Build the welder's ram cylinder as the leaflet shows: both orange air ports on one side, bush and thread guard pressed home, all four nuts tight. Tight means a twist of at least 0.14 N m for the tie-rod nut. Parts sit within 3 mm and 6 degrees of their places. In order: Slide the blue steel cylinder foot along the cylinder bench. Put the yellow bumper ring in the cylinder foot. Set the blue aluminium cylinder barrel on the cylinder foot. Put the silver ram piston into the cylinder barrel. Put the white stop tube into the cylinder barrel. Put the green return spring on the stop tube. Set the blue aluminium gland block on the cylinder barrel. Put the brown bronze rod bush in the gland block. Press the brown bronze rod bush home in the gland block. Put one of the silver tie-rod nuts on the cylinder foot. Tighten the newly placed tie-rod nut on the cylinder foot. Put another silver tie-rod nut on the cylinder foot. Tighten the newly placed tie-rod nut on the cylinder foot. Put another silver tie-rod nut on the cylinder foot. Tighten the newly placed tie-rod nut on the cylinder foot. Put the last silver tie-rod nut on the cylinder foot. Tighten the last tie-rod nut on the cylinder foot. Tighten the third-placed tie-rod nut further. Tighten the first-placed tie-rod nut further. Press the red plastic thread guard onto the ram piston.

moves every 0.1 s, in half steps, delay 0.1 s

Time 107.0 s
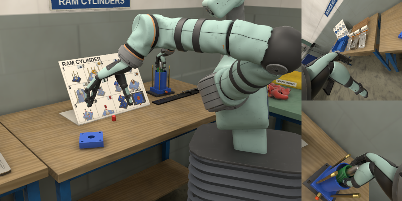C519 R515607695500600501441499581032t512517604i518563606m503561605e595545649 L475567438500600500600500503081t513510603i518411604m503410605e565527403

R502494498
hold
R504496497
R503498496
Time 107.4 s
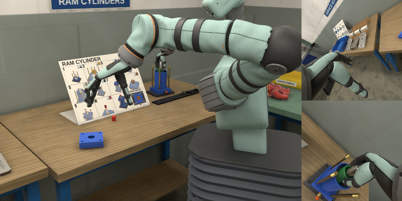C519 R515607695500600501441500581032t512517604i518563606m503561605e596545649 L475567438500600500600500503081t513510603i518411604m503410605e565527403

hold
R501500496
hold
R504496497
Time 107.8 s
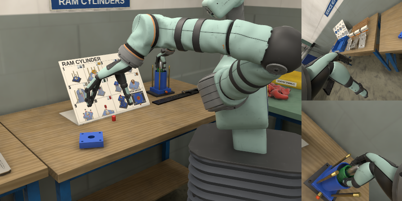C519 R515607695500600501441500581032t512517604i518563606m503561605e596545649 L475567438500600500600500503081t513510603i518411604m503410605e565527403

R504496499
R502496502t503520495i499486497
R500496500
hold
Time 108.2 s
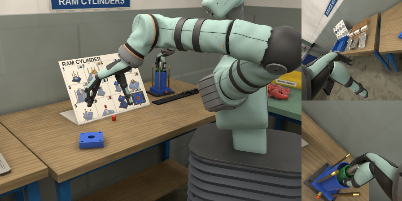C519 R515607695500600501441500581032t512517604i518563606m503561605e596545649 L475567438500600500600500503081t513510603i518411604m503410605e565527403

R499496496
hold
R503496496
R504496497
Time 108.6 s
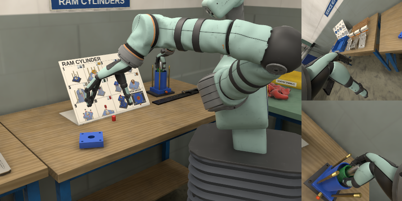C519 R515607695500600501441500581032t513517604i518563606m503561605e596545649 L475567438500600500600500503081t513510603i518411604m503410605e565527403

R502498500
hold
hold
hold
